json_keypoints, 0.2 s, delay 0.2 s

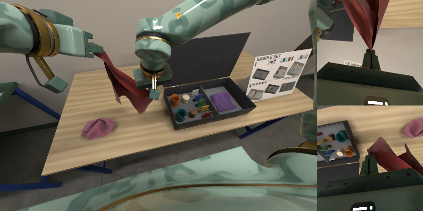R 405 -61 291, 22 2 -98, -6 100 1, 2. L 459 81 450, 72 -40 -57, 49 87 0, 2. Base. Head -14 55. Camera 122 -17 604, 56 -14 -82, -24 -97 0
{"right": {"points": [378.4, -63.2, 407.8, 405.2, -71.6, 290.6, 403.8, -49.9, 290.8]}, "left": {"points": [373.4, 128.6, 518.5, 464.6, 90.0, 449.8, 453.9, 71.0, 449.9]}, "base": [0.0, 0.0, 0.000], "head": [-0.242, 0.961]}

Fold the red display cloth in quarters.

{"right": {"points": [380.5, -62.4, 408.4, 406.3, -89.1, 291.0, 403.1, -34.3, 290.7]}, "left": {"points": [373.4, 128.9, 519.6, 464.1, 89.7, 450.8, 454.4, 72.2, 450.9]}, "base": [0.2, -0.1, 0.000]}
